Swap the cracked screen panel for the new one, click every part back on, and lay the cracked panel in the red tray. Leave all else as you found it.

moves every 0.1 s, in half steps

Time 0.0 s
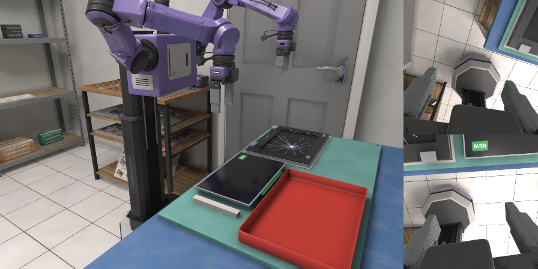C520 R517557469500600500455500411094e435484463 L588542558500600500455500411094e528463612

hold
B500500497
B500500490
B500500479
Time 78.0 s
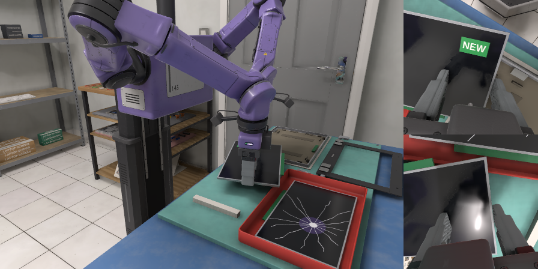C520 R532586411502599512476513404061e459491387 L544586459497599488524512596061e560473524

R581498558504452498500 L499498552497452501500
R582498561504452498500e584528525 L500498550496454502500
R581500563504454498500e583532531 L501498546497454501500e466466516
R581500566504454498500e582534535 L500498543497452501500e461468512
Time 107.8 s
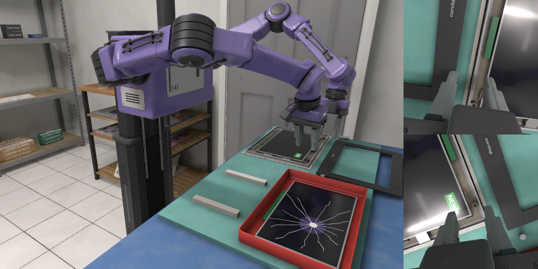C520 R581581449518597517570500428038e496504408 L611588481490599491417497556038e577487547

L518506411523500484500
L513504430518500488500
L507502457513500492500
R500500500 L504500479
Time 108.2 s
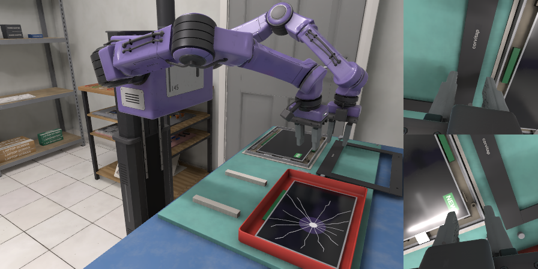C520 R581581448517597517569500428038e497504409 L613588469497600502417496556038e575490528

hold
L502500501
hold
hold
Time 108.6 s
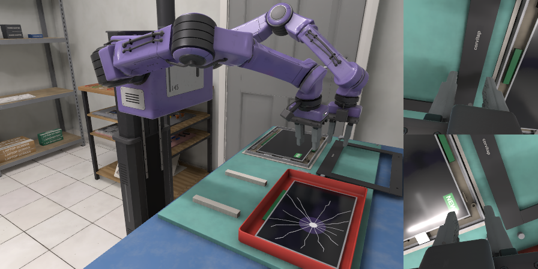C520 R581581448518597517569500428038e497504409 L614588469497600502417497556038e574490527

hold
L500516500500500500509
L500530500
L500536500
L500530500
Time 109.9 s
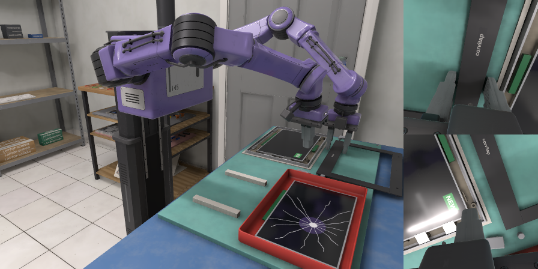C520 R581581448518597517569500428000e497504409 L614595469497600502417497556034e575493525

L500500500500500500460
L500500500500500500490
L499490502500500500490
L499472502500500500490
L484462513
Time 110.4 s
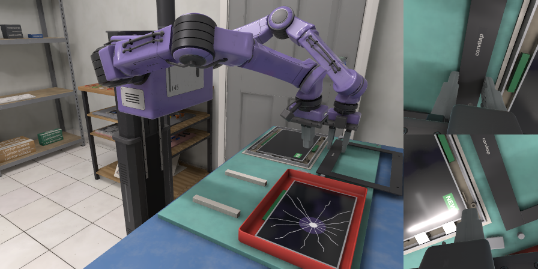C520 R581581448518597517569500428000e497504409 L614593469497600502417496556034e575492526

L461466534498500499500e489452543
L436480556e484442557
L419490571498500499500e478438562
L413496577e473438559
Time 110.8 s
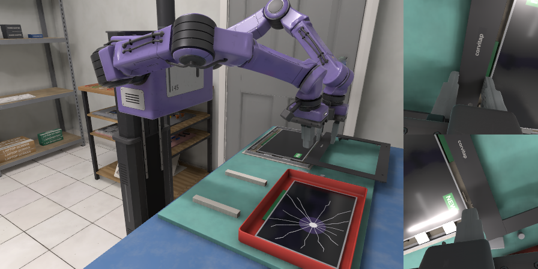C520 R581581448518597517569500428000e497504409 L605589477498600501417498556034e572483534

L408500581500500500500e468442556
R502504501500502500500 L408500581500500500500e464444551
R507514504500504500500 L408500581e461448548
R510520507498508499500 L408500581501500498500e457450543
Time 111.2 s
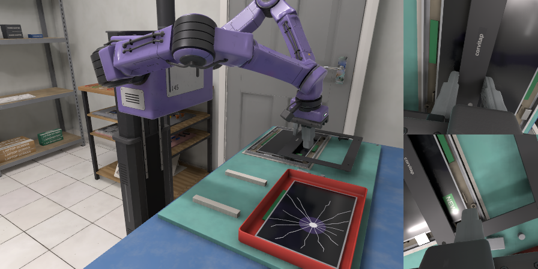C520 R581582449518597517569500427000e497504409 L589589491499600500417499556034e566472544

R511522505498508499500 L408500581e455454540
R509516504500506500500 L414500575500500500500e455458532
L425500566500500500500e457464525
R500504500500502500500 L444508549e472476510
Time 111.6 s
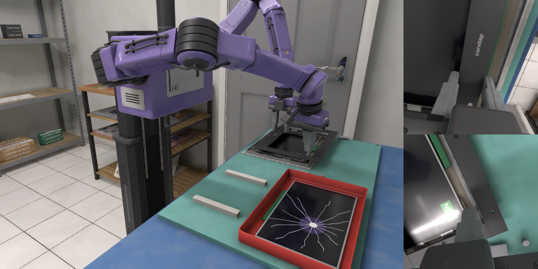C520 R583585450518597516566500425000e499506411 L574589504500600500417500556034e558465550

L467518528500500500500
L487520513
L497514505
hold
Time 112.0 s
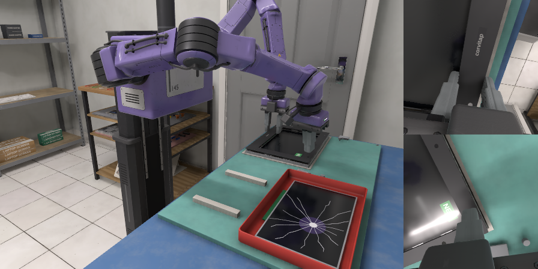C520 R583586449518597516566500424000e499506411 L570592508500600500417500556034e557464548

R500498500
hold
hold
R515506522502500497500 L501500498
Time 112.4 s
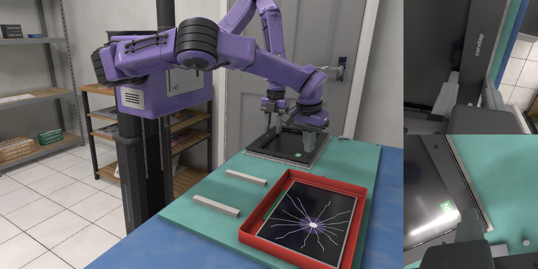C520 R583585449518597516566500424000e499506411 L569592508500600500417500556034e557464548

R531514544503500495500 L501502498
R545520566507498493500e532534543 L501504498
R549522571508500491500e534540546 L500508500
R535522552e525532535
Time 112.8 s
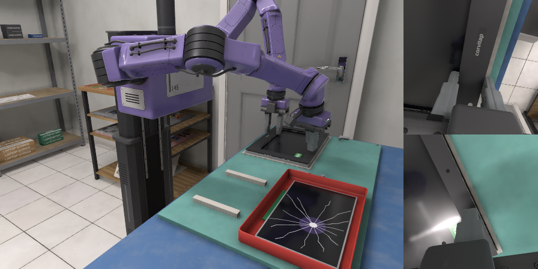C520 R590588459522596519566500425000e504510417 L570592508500600500417500556034e557464547

R518520527e515520522
R504514508e504512505
hold
hold
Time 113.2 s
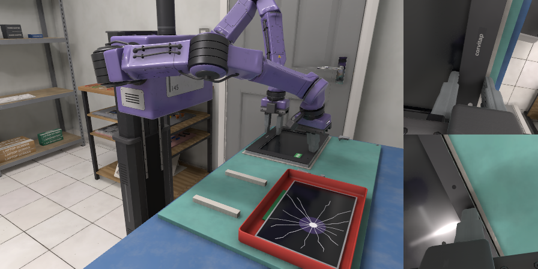C520 R592591462523595520566500425000e505513420 L569592508500600500417500556034e557464548

hold
R501508498 L501508498
R503514499 L503514499
R503516499 L504516498
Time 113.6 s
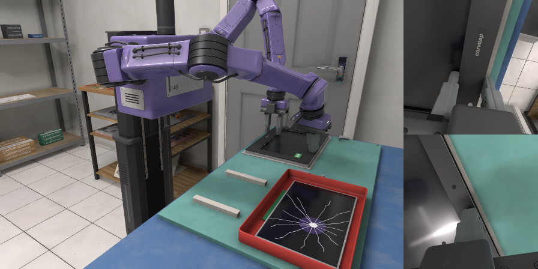C520 R592591462524595520566500424000e505513420 L569593508500600500417500556034e558465547

R503518499 L504518498
L501516498
R500514500
R500512500 L498512499
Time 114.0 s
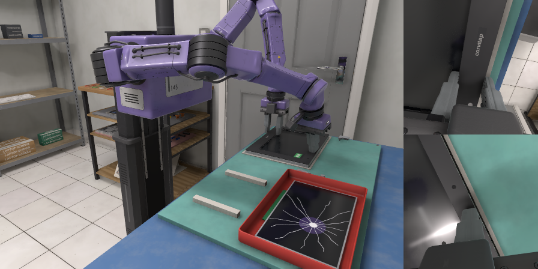C520 R592591462524595520566499424000e505514420 L570593508500600500417500556034e558465547

R498508499 L498508499
R497504501 L498502499
R497500501 L498498499
L498496499
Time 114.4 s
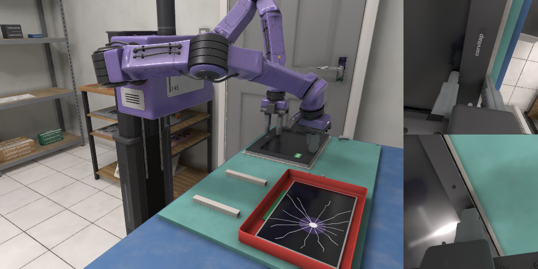C520 R592591462524595520566500425000e505513420 L570593508500600500417500556034e557464547

hold
R500502500 L500498500
L501502498
R501502498
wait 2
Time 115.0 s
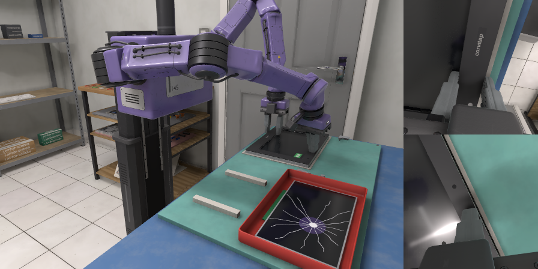C520 R592591462523595520566500425000e505513420 L570593508500600500417500556034e557464547

R501502498500500500528 L501502498500500500510
hold
hold
hold
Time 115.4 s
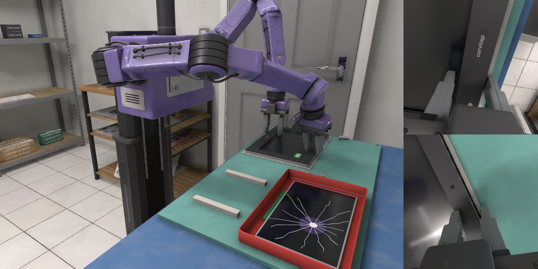C520 R592591462523595520566500424028e505513420 L570593508500600500417500556044e557464547

R498490499 L500488500
R497472493499500502500 L503466499
R492464466496502507500 L523456494
R484474427490504512500 L558464485
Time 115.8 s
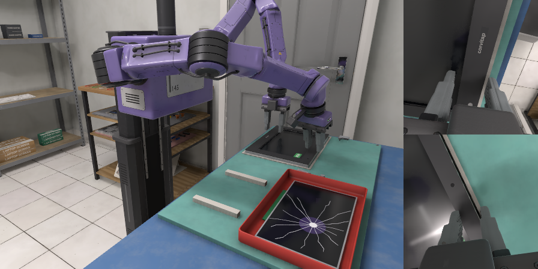C520 R591588460522596519565500424028e505511419 L571589508500600500417500556044e556463551

R475492392485506519500 L594482478
R474502373483508522500e489502476 L617496472
R473506367482508524500 L626502468
R471506370482508524500 L626504468
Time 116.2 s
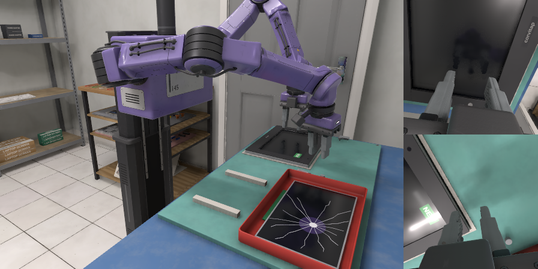C520 R587587440511599509562500422028e502510415 L589586503500600500417500556044e563469554

R473504389484508521500 L626502468
R478502414486506517500 L625502470
R487502443491504511500 L625502470
R493502471 L622504471
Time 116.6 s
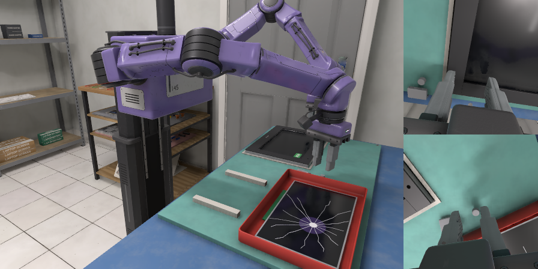C520 R583587423501600501559500419028e502511414 L611587498499600500417499556044e572479550

L607502472
L582502477
L553500485
hold
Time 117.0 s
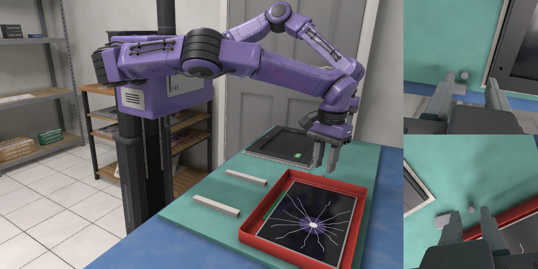C520 R583588422500600500559500419028e502511414 L627587494499600500417499556044e577488544

hold
hold
hold
L500500500
hold
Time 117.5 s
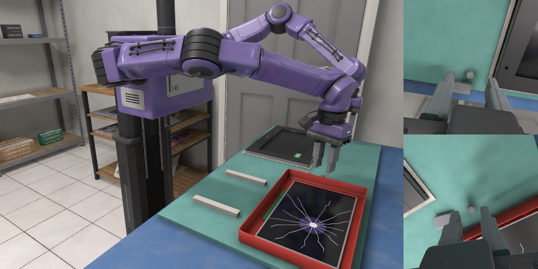C520 R583587422500600500559500419028e502511414 L628587494500600500417500556044e577488544

R500508500 L500508500500500500484
R501524498 L500524500
R503534499 L500534500
R503534499 L501534498
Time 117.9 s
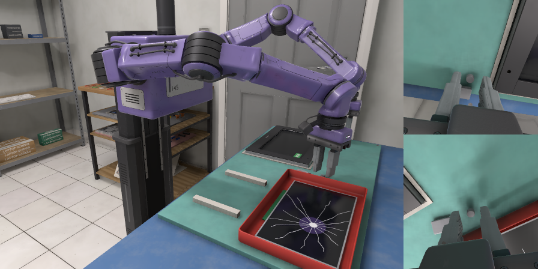C520 R583591422500600500559500419028e502513415 L628591494500600500417500556028e578490543

R502524501 L501524498
L500512500
hold
hold
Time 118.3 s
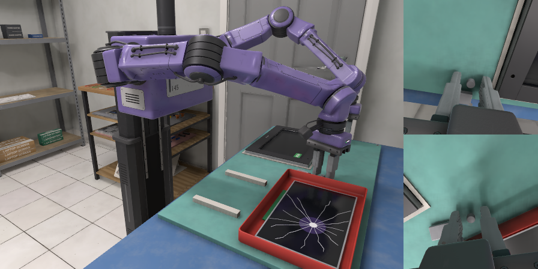C520 R583594422500600500559500419028e503514415 L628593494500600500417500556028e579492542

hold
hold
R500500500500500500472 L500500500500500500472
hold
hold
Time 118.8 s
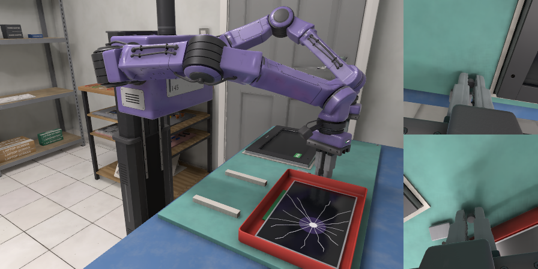C520 R583594422500600500559500419010e503514415 L629594494500600500417500556009e579492542

hold
R499488502 L497488501
R499468504e496488495 L494470501e495486516
R500460529 L474460502
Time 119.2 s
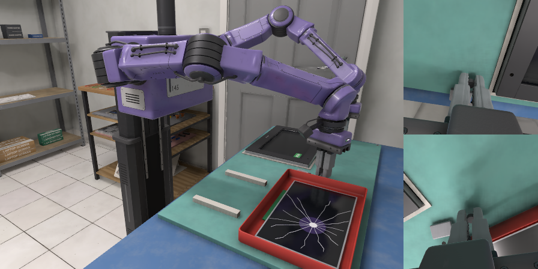C520 R583592422500600500559500419009e503513415 L628592494500600500417500556009e578491543

R501468568 L442466505
R502482602 L422480509
R503492619 L425490508
R504496610 L447496508
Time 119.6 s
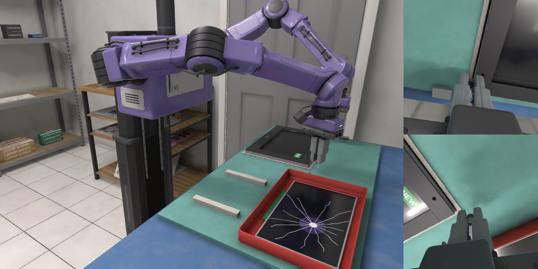C520 R584587437500600500559500419009e505510420 L617587495501600500417501556009e574483547

R504498589 L472498503
R503500557e511502524
R500500529
hold
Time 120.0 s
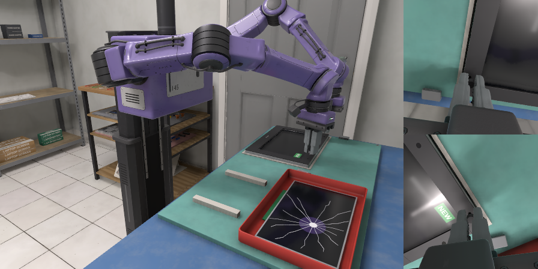C520 R584587449500600500559500419009e507509425 L614587495500600500417500556009e573481548

R499500502500498500500
hold
hold
hold
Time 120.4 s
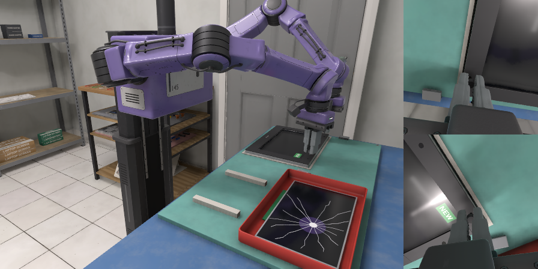C520 R584587449500600500560500420009e507509425 L614587495500600500417500556009e573481548

R495504497 L502506504
R490508493 L503510507
R490512493 L503514507
R493514496 L502514504
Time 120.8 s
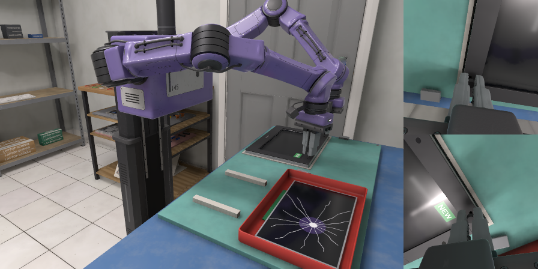C520 R583589449500600500560500420009e506509424 L614589496500600500417500556009e574482548

R498514499 L502514501
R500514500 L500514500
R500512500 L498512499
R500512500 L498512499
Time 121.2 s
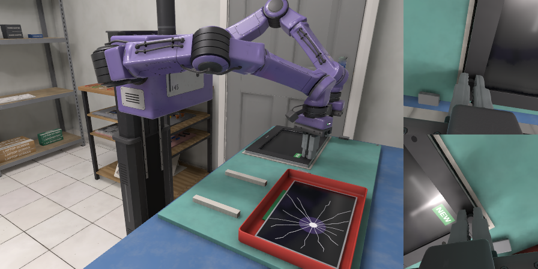C520 R583591449500600500559500420009e507510424 L614591496500600500417500556009e574483547

hold
R500504500 L500504500
hold
hold
R503514499 L503514499
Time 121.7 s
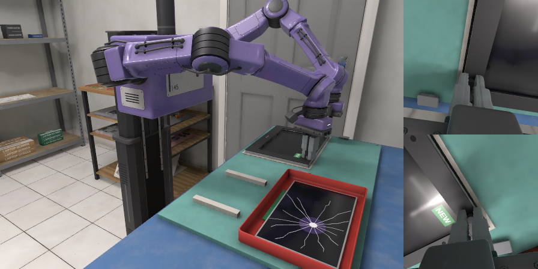C520 R583592449500600500559500420009e507510424 L614592496500600500417500556009e574483547

R503524499 L503524499
R504526498 L503526499
R506526499 L503526499
R503526499
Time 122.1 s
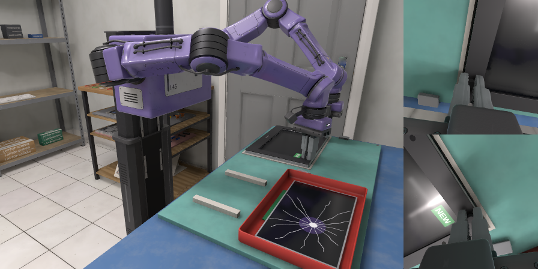C520 R583592449501600499559499420009e507511425 L615592496502600500417502556009e575484546

R503524499 L500524500
R500516500 L497516501
R499508502 L496510502
R497502501 L496504502
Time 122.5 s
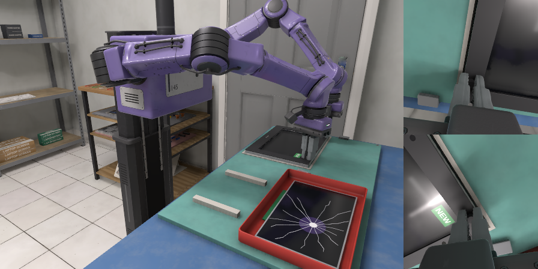C520 R583592449501600499559499420009e507511424 L614592496501600500417501556009e575483547

R497498501 L496500502
R500498500 L497498501
hold
R503500499 L500500500
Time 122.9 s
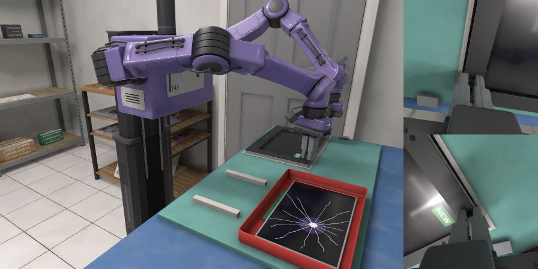C520 R583592449500600500560500420009e507510424 L614592496500600500417500556009e574483547

R503502499 L501504498
hold
hold
hold
R503504499500500500537 L500504500500500500537
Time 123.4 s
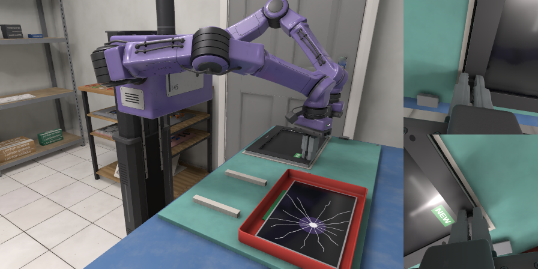C520 R583592449500600500559500420009e507510425 L614592496500600500417500556009e575483547

hold
hold
hold
R497488498 L500492500
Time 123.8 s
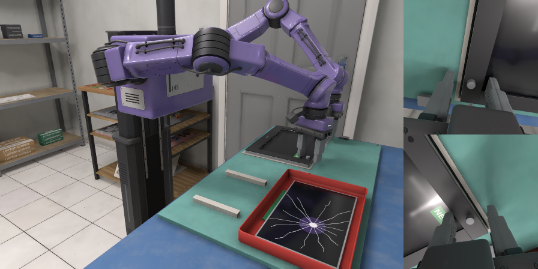C520 R583592448500600500559500420046e507511425 L615592496500600500417500556045e575483546

R494468494498500503500e494488494 L502474501
R487460477493498510500 L519464503501500498500
R473474451485494519500 L548472508505500496500
R462492427477492528500 L576490512509500494500
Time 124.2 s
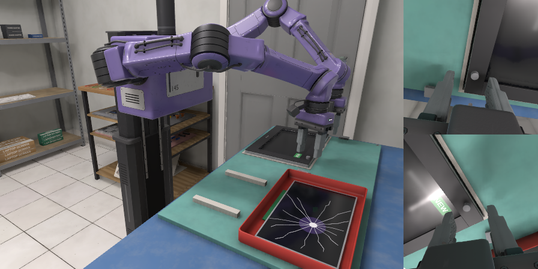C520 R581587445495600496561500420046e506509424 L618587497501600501417500556046e574482547

R457504416474490533500 L592506513512500493500
R460508423477490531500 L585512513512500493500
R466506439482492524500 L567510511509500494500
R476502460487496516500 L543504507
